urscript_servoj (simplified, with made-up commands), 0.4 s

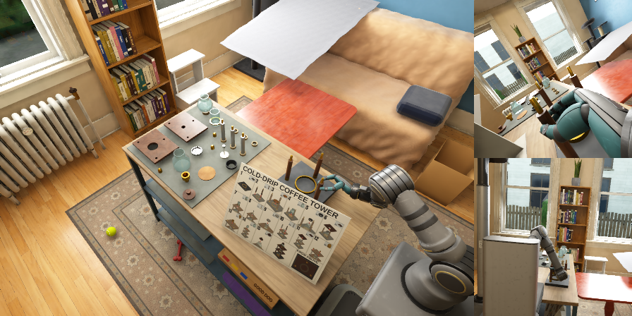R joints 4 60 -34 118 -37 -92 110, 505 -122 140, 61 76 -22, 78 -62 0, 14, tips 13 25 104, 17 52 106, 3 53 105. Torso joints 587. Base. Camera 284 579 1063, 46 -47 -75, -72 -70 -1
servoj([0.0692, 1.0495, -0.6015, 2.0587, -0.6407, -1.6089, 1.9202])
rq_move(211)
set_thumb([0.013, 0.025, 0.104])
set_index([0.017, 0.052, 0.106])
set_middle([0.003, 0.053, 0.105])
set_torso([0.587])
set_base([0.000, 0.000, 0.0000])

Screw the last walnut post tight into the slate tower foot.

servoj([0.0019, 0.9388, -0.4706, 2.2554, -0.2674, -1.4824, 1.8049])
rq_move(254)
set_thumb([0.018, 0.060, 0.086])
set_index([0.016, 0.026, 0.093])
set_middle([0.004, 0.039, 0.099])
set_base([0.000, 0.000, -0.0003])
